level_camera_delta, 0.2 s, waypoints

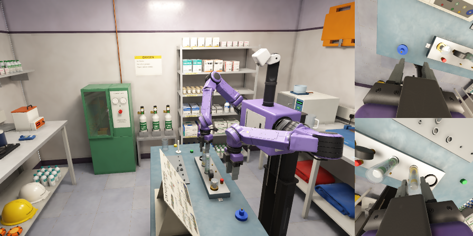R 169 642 1235, 0 100 0, -67 0 75, 34. L 254 579 871, -1 100 0, -23 0 97, 48. Base. Camera 792, 0 32 95, 100 1 0

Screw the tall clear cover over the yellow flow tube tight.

R499500499500572500466 L499501499500500500500 B500500500
